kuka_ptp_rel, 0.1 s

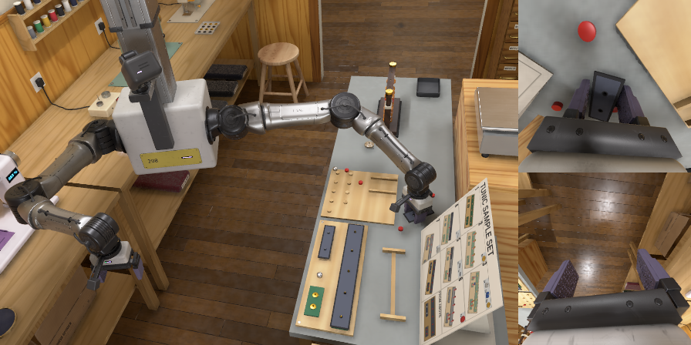R joints 98 21 -87 83 97 -97 62, 576 -71 237, 0 0 -100, 0 -100 0, 94. L joints 50 95 -82 61 110 -64 -108, 257 818 12, 0 -1 -100, -94 -35 0, 46. Torso joints 236. Base. Camera 1348 426 1243, -74 -8 -66, 1 99 -12

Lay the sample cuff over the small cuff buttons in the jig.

R: PTP_REL {A1 0.00, A2 0.03, A3 0.00, A4 0.06, A5 0.01, A6 0.00, A7 0.03}
L: PTP_REL {A1 -0.02, A2 0.04, A3 -0.03, A4 0.06, A5 0.02, A6 0.04, A7 0.01}
L: GRIP(33.6)
